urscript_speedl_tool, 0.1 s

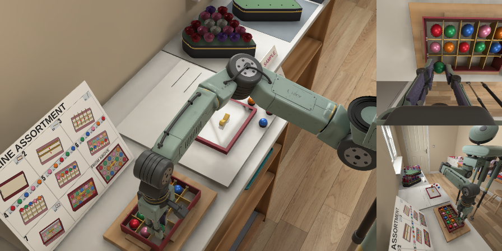R -75 1084 617, 0 100 1, 52 -1 85, 26. Base. Camera 1183, 0 75 66, 100 0 0

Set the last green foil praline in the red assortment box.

speedl(in_tool([-0.004, -0.028, 0.061, 0.00, 0.00, 0.00]), a=5)
rq_move(204)
set_base([0.000, 0.000, 0.00])
